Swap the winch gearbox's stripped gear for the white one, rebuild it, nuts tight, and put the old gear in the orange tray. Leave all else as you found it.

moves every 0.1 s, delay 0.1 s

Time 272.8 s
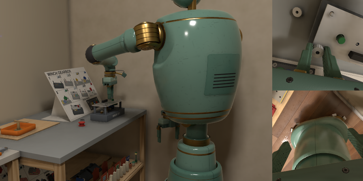C509 R546633643501600500588499548110e613568619 L462577674500600500468500405021e449510603

L500499500500558500500e500502499
L500499500500559500500
L500499500500559500500
L500499500500559500500
L500499500500559500500
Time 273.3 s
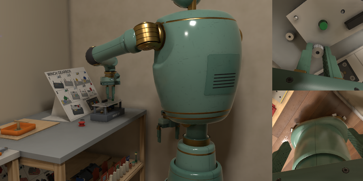C509 R546633643501600500588499548110e613568619 L462577674500600500403500477021e450512603

L500499500500559500500
L500499500500560500500
L500499500500560500500
L501499500500559500500
L501499500500559500500
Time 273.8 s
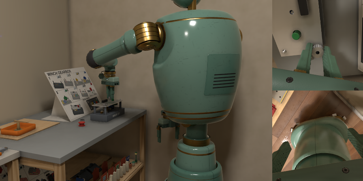C509 R546633643501600500588499548110e613568619 L462577674500600500437500578021e451515602

L500499500500559500500
L500499500500559500500
L500499500500560500500
L500499500500560500500
L501499500501559500500
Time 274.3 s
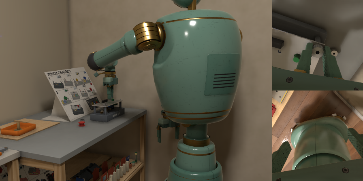C509 R546633643501600500588499548110e613568619 L462577674500600500543500591021e452518602

L501499500501559500500
L500499500500560500500
L500499500500560500500
L500499500500559500500
L500499500500555500513
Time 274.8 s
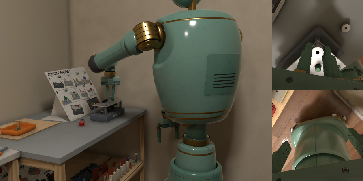C509 R546633643501600500588499548110e613568619 L462577674500600500600500501021e453521602

L500499500500535500500
L501500499
hold
hold
hold
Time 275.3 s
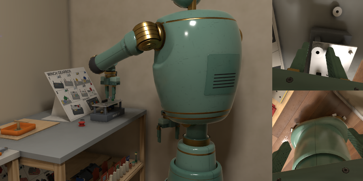C509 R546633643501600500588499548110e613568619 L462577674500600500587500450034e454522602

L500500500500475500500
L500500500500450500500e497494499
L500500499501442500500
L500499499501441500500
L500499500500440500500
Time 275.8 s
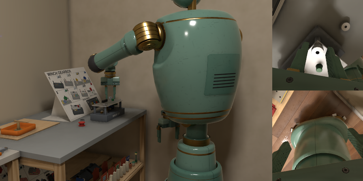C509 R546633643501600500588499548110e613568619 L462577674500600500598500517034e453520601

L500499500500441500500
L500499500500441500500
L500499499500441500500
L501500500500440499500
L501500500500440499500
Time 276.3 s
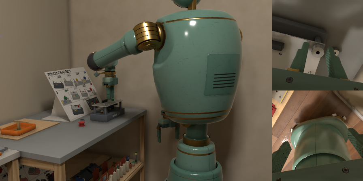C509 R546633643501600500588499548110e613568619 L462577674500600500527500596034e452518602

L500500500500441500500
L500499500500441500500
L500499499500441500500
L500499499500441500500e497491502
L501500500500440499500
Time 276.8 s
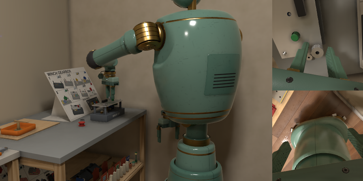C509 R546633643501600500588499548110e613568619 L462577674499600500425499566034e451516602

L500499500500440499500
L500499499500441500500
L500499500500441500500
L501500500500441499500
L500500500500441499500
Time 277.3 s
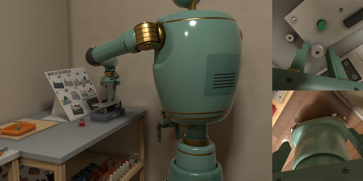C509 R546633643501600500588499548110e613568619 L462577674500600500413500451034e450511603

L500499499500441500500
L500499499500445500466
L501499499500465500500
L500499500
hold
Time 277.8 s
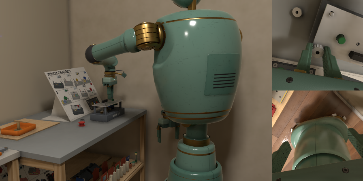C509 R546633643501600500588499548110e613568619 L462577674500600500470500405021e449509603

L500500500500504500500
L500500500500525500500
L500500500500547500500
L500500499500557500500
L500500499500559500500
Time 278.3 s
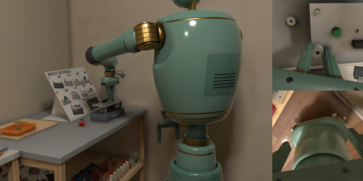C509 R546633643501600500588499548110e613568619 L462577674500600500422500437021e450511603

L500500500500560500500
L500500500500560500500
L500500500500559500500
L500500500500559500500
L500500500500559500500
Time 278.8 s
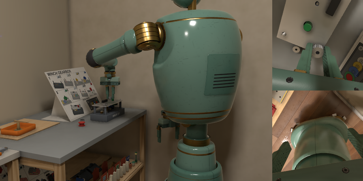C509 R546633643501600500588499548110e613568619 L462577674500600500405500532021e450514602

L500500500500559500500
L500500500500560500500
L500500500500560500500e501502499
L500500500500559500500
L500500500500559500500
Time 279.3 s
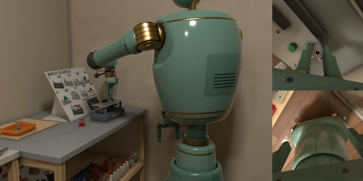C509 R546633643501600500588499548110e613568619 L462577674500600500499500600021e451517602

L500500500500560500500
L500500500500560500500
L500500499501559500500
L500500499501559500500
L500500499500559500500
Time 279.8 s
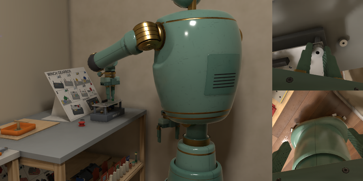C509 R546633643501600500588499548110e613568619 L462577674500600500584500554021e452519602

L500500500500559501500
L500500500500560501500
L500500500500556500513
L500499499500534500500
L501499499500512500500
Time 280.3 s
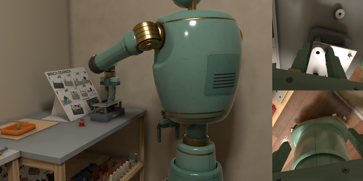C509 R546633643501600500588499548110e613568619 L462578674500600500589500454034e453521601

hold
L501500500
hold
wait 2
L500499500500475500500
L500499500500450500500
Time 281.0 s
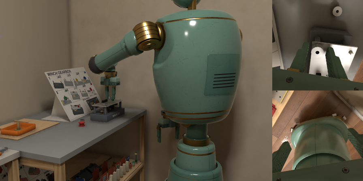C509 R546633643501600500588499548110e613568619 L462578674500600500587500450034e453522601

L500499500500441500500
L500500500500441500500
L500499500500441500500
L500499500500440500500
L500499499500440500500
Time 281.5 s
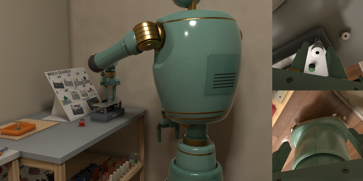C509 R546633643501600500588499548110e613568619 L462577674500600500581500558034e452519602

L500499499500441500500e497492501
L500499500500441500500
L500499500500441500500
L500500500500441500500
L500500500500441500500
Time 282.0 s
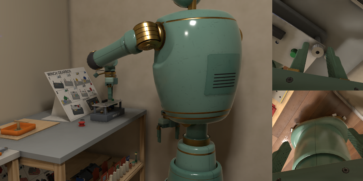C509 R546633643501600500588499548110e613567619 L462577674500600500494500600034e451517602

L500499500500440500500
L501499499500440499500
L501499499500441499500
L500500500500441500500
L500500500500441500500
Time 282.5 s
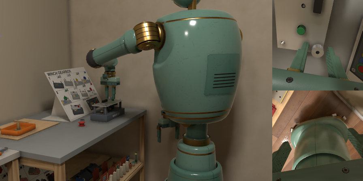C509 R546633643501600500588499548110e613567619 L462577674500600500407500538034e450514602

L500500499500441500500
L500499500500440500500
L501499500500440499500
L501499500500441499500e498491503
L500500499500445500466
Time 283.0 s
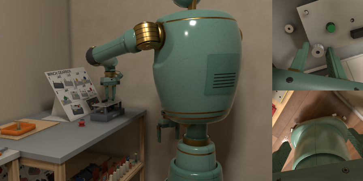C509 R546633643501600500588499548110e613567619 L462577674500600500426500433034e450511603

L500499499500466500500
L500499500500488500500
hold
L500499500500504500500
L500499500500525500500
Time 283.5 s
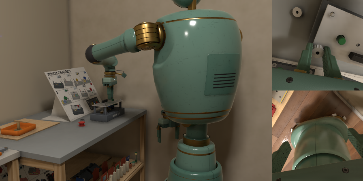C509 R546633643501600500588499548110e613568619 L462578674500600500470500405021e449509603

L500499500500548500500
L500499500500558500500
L500499500500559500500
L500499500500559500500
L500499500500559500500
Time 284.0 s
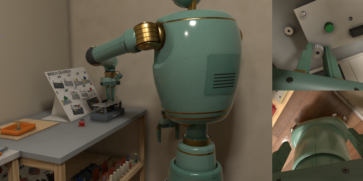C509 R546633643501600500588499548110e613568619 L462578674500600500410500456021e450512603

L500499500500559500500
L500499500500559500500
L500499500500560500500
L500499500500560500500
L500499500500559500500
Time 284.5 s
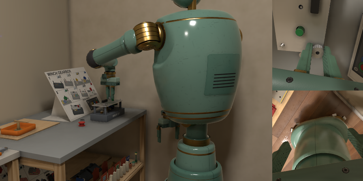C509 R546633643501600500588499548110e613568619 L462578674500600500429500570021e451516602

L501499500500559500500
L501499500500559500500
L501499500500560500500
L500499500500560500500
L500499500500559500500
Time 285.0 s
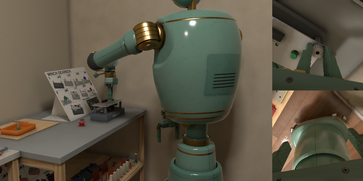C509 R546633643501600500588499548110e613568619 L462578674500600500521500598021e452518602

L500499500500559500500
L500499499500559500500
L500499499500560500500
L500499499500560500500
L500499500500559500500
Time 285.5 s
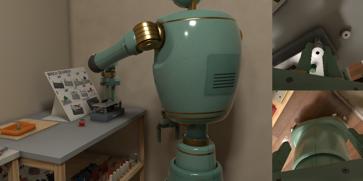C509 R546633643501600500588499548110e613568619 L462578674500600500597500523021e453521601

L500499500500555500513
L500499500500534500500
L500499499500512500500
hold
hold
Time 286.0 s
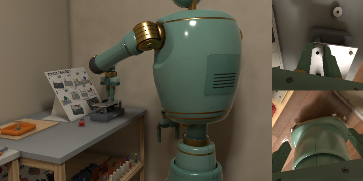C509 R546633643501600500588499548110e613568619 L462578674500600500587500450021e454522601

L500499499500500500500
Le498496500
hold
hold
hold
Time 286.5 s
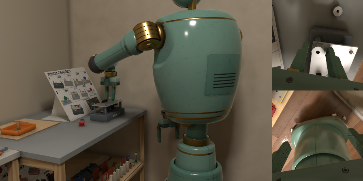C509 R546633643501600500588499548110e613567619 L462578674500600500587500450034e453521601

L500499500500475500500
L500499500500450500500
L500499500500441500500
L500499500500441500500
L500500500500441500500
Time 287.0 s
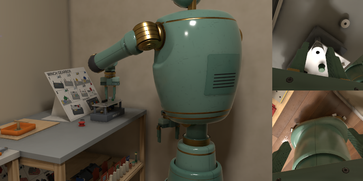C509 R546633643501600500588499548110e613567619 L462578674500600500600500507034e453520602

L500500500500441500500
L500499500500441500500
L501499499500440500500
L501499499500440500500
L500500500500441500500
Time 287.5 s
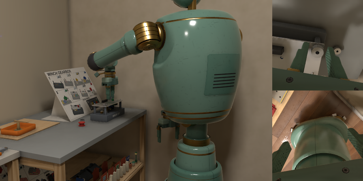C509 R546633643501600500588499548110e613567619 L462578674500600500537500593034e452518602

L500500500500441500500
L500499500500441500500
L500499500500441500500
L501499500500440500500
L501500499500440499500
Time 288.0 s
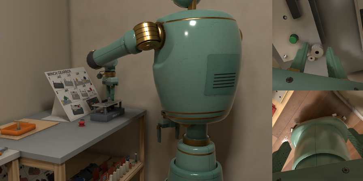C509 R546633643501600500588499548110e613567619 L461578674499600500433499574034e451516602

L500499499500441499500
L500499500500441500500e498491502
L500499500500441500500
L501499500500441500500
L501500499500441500500
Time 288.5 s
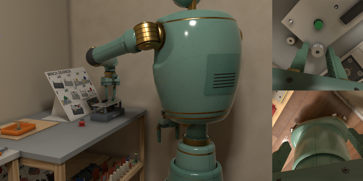C509 R546633643501600500588499548110e613567619 L462577674500600500404500472034e450512603

L500500500500441500500
L500499500500444499466
L500499499500465499500
L501499500500488500500
hold
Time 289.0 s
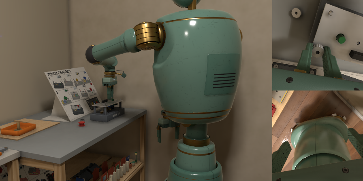C509 R546633643501600500588499548110e613567619 L462578674500600500469500405021e450510603

L501499500501504500500
L501499500500525500500
L501499499500548500500
L501499499500558500500
L501499499500559500500
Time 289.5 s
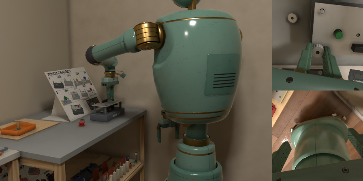C509 R546633643501600500588499548110e613567619 L462578674500600500430500429021e450511603

L501499499500559500500
L500499499500560500500
L500499499500560500500
L500499499500560500500
L500499499500559500500
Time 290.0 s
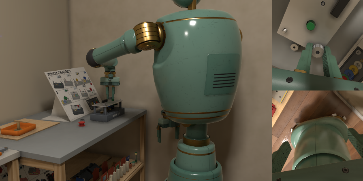C509 R546633643501600500588499548110e613567619 L462578674500600500405500532021e451515602

L500499500500559500500
L500499500500560500500
L500499500500560500500
L500499500500559500500
L500499500500559500500
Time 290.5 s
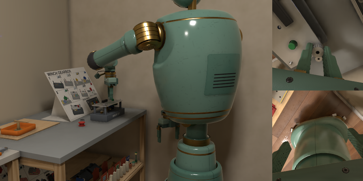C509 R546633643501600500588499548110e613567619 L462578674500600500477500597021e452517602

L500499500500559500500e500501499
L500499500501559500500
L500499500501560500500
L500499500500560500500
L500499500500559500500
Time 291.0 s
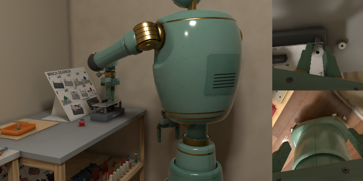C509 R546633643501600500588499548110e613568619 L462578674500600500584500554021e452519602

L500499500501559500500
L500499500501559500500
L500499500500555500513
L500499500500535500500
hold
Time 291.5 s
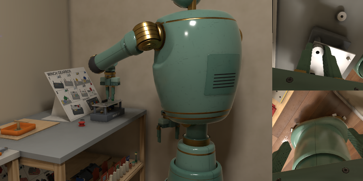C509 R546633643501600500588499548110e613568619 L462578674500600500592500460025e453521602

L501500499500502500500
hold
hold
L500500500
hold
hold
